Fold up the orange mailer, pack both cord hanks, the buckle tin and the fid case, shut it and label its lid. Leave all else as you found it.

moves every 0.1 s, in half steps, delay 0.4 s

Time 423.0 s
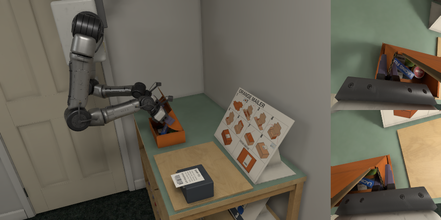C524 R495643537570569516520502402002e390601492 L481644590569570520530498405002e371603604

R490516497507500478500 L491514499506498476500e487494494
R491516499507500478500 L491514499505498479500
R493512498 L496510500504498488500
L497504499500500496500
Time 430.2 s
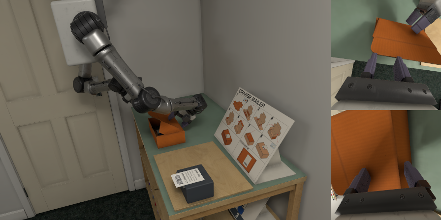C524 R500653557431567526572567518084e470593499 L456625567554583514525500403051e366602608

L502502495499500503500
hold
R498502501
L498506501501500497500
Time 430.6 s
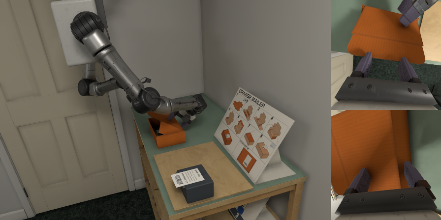C524 R500653556431567526572567518084e470593499 L460625557541591510524500403065e375603598

L498520501502500489500
L496534501505500479500
L492538501508500471500
L489540500509500467500
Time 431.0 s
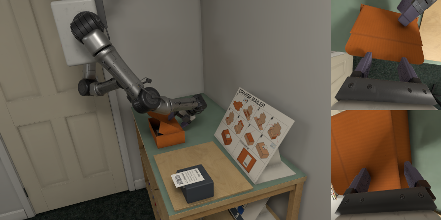C524 R500653556431567526572567518084e470593499 L460625557542590510524500403065e375603598

L494544500507500463500
L501546502508500465500
R496502500 L510548505506500472500
L519548506506500481500
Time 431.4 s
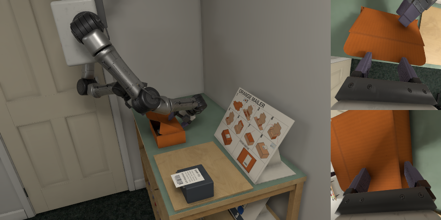C524 R500653556431568526572567518084e470593499 L457633557558580514524500403065e370603605

R487502501501500502500 L531544508e533508509
R483502500 L538540509
L536536510498498505500
R489502500501502502500 L531530508497498510500
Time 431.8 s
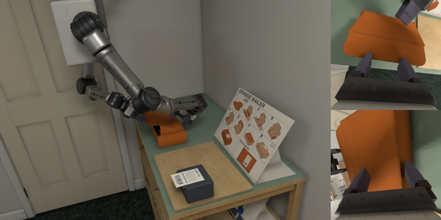C524 R501653556433569527574565518086e470593499 L456643557573566517523500403065e369604610

R489504500 L531522508497498510500
R489504498500500500500 L527516505498498507500
L517508504500498504500
hold
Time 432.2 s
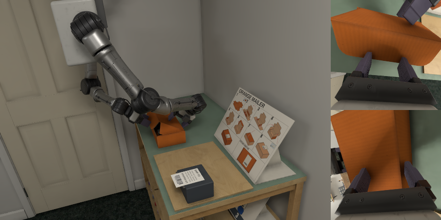C524 R500653556433569527574565518085e469593498 L463650559571568517523500403065e375605610

hold
hold
R494506500503502490497 L506504504500500500500
R496510500505504479500 L506512504500502500500
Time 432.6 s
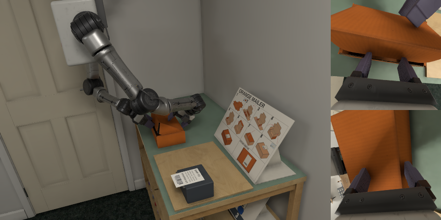C524 R499653556434570527575564518084e468594497 L466653559569571516523500403065e378605610

R493512498507504474500 L501516504500502500500
R493512498507502474496 L496514501
R493510498506500476500 L481494496
R493510498504500477500 L469474497499498503460
R493512498504500477500 L474466510497498520460
